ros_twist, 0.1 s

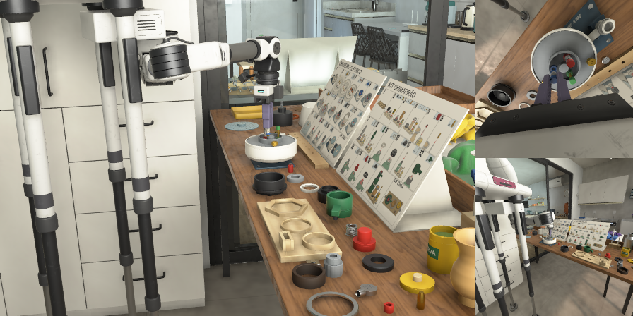R 499 -216 127, 0 0 -100, 74 67 -1, 12. Base. Camera -273 -1662 527, 40 87 -29, 90 -43 -3

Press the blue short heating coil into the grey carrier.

twist: {linear: {x: -0.005, y: 0.001, z: -0.012}, angular: {x: 0.00, y: 0.00, z: 0.00}}
gripper: {position: 0.006}
cmd_vel: {linear: {x: 0.000, y: 0.000}, angular: {z: 0.00}}
